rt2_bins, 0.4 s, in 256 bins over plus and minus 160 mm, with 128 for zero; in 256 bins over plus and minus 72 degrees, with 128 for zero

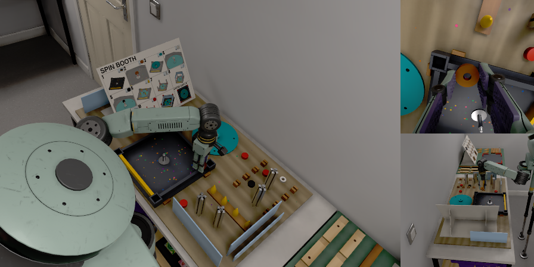R 618 153 99, 0 1 -100, -96 -29 0, 35. Base. Camera 108 -318 1023, 48 47 -74, 77 -63 9

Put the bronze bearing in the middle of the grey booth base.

0 118 146 131 128 128 184 200 128 128 128
